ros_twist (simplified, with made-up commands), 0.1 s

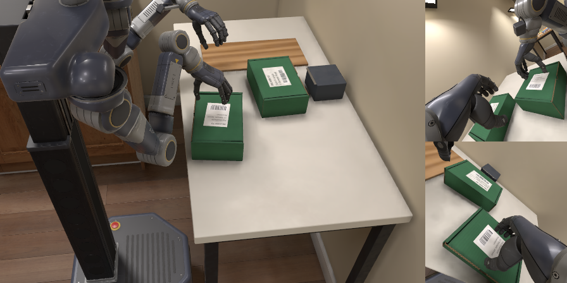R 354 114 136, -5 1 -100, 100 -4 -5, 67, tips 15 7 124, 21 89 125, 4 88 125, -13 87 122, -27 88 109. L 381 315 204, 32 -46 -83, -47 68 -56, 60, tips 15 -9 124, 21 -84 126, 4 -84 125, -13 -85 122, -27 -86 110. Base. Camera 239 -920 973, 8 70 -71, 99 -12 0

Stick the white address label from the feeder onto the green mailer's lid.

right_twist: {linear: {x: 0.026, y: -0.264, z: 0.054}, angular: {x: -0.01, y: -0.14, z: 0.20}}
right_gripper: {position: 0.065}
right_thumb: {thumb_x: 0.000, thumb_y: 0.000, thumb_z: 0.000}
right_index: {index_x: 0.000, index_y: 0.000, index_z: 0.000}
right_middle: {middle_x: 0.000, middle_y: 0.000, middle_z: 0.000}
right_ring: {ring_x: 0.000, ring_y: 0.000, ring_z: 0.000}
right_little: {little_x: 0.000, little_y: 0.000, little_z: 0.000}
left_twist: {linear: {x: 0.000, y: 0.000, z: 0.000}, angular: {x: 0.00, y: 0.00, z: 0.00}}
left_gripper: {position: 0.060}
left_thumb: {thumb_x: 0.000, thumb_y: 0.000, thumb_z: 0.000}
left_index: {index_x: 0.000, index_y: 0.000, index_z: 0.000}
left_middle: {middle_x: 0.000, middle_y: 0.000, middle_z: 0.000}
left_ring: {ring_x: 0.000, ring_y: 0.000, ring_z: 0.000}
left_little: {little_x: 0.000, little_y: 0.000, little_z: 0.000}
cmd_vel: {linear: {x: 0.000, y: 0.000}, angular: {z: 0.00}}
